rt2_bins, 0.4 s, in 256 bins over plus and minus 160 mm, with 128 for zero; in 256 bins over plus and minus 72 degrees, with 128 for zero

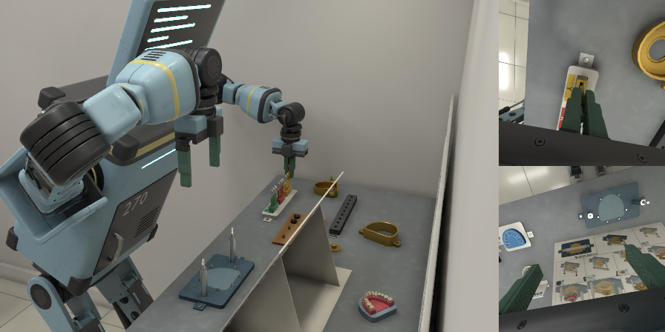R 339 -135 334, 0 0 -100, 0 100 0, 110. L 305 544 79, 0 1 -100, 100 1 0, 5. Base. Camera 795 -964 693, -36 86 -35, 92 39 0

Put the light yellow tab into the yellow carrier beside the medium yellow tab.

0 128 128 128 128 128 128 0 128 128 112 128 128 128 255 128 128 128
